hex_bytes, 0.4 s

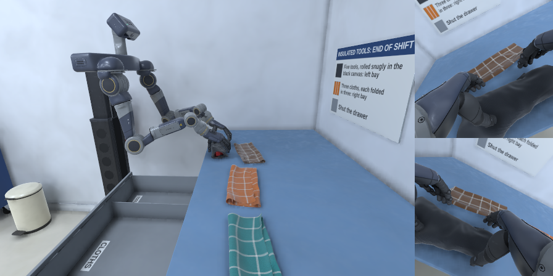R 47 421 1132, 13 96 24, 99 -10 -11, 88, tips 15 -5 125, 21 99 125, 4 98 126, -13 99 122, -28 99 105. L 69 420 1270, 7 96 -27, -99 10 11, 76, tips 15 -1 125, 21 -92 126, 4 -92 125, -13 -92 122, -28 -94 107. Base. Camera 1282, -1 30 95, 100 4 0

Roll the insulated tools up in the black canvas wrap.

7D17F18B484F7FE81422F7FF8218038017F080380C7FD8007FF7F18008008008007C68278C27B58027EA4428057E17FD7FE80780080081480080084F800801843815800800800
